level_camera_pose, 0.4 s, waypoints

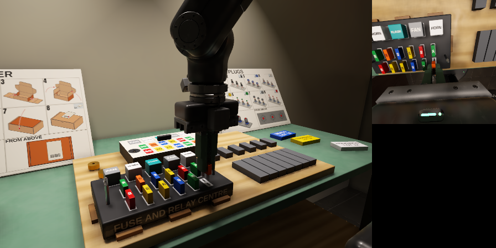R 38 179 391, 0 100 0, 87 0 49, 8. Camera 270, 0 25 97, 100 0 0
R510545348500600500587500549008

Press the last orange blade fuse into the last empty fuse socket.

R510545348500600500587500549000
